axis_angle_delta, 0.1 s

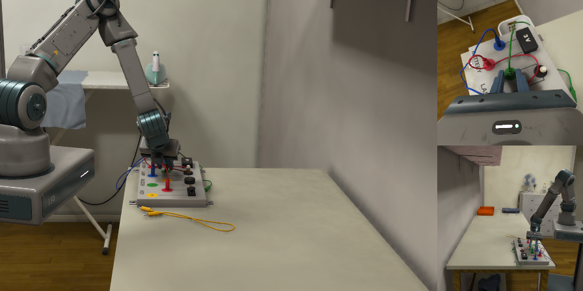R 319 416 50, 1 66 -75, 100 -3 0, 25. Camera 747 -1270 605, -15 95 -27, 99 17 4

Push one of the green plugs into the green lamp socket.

position: 0.1 -0.7 1.4; rotation: -0.99 0.16 0.01 2.3
